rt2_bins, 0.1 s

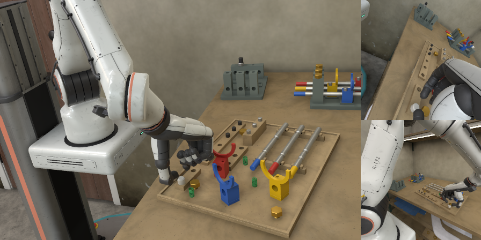R 449 -211 42, 0 0 -100, 29 96 0, 13, tips 24 42 154, 25 91 156, 9 61 105, -14 57 94, -31 55 84. Base. Camera 766 -903 541, -36 83 -42, 93 34 -13

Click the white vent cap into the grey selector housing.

0 127 128 124 128 128 128 231 128 128 128 128 128 128 128 128 128 128 128 128 128 128 128 128 128 128
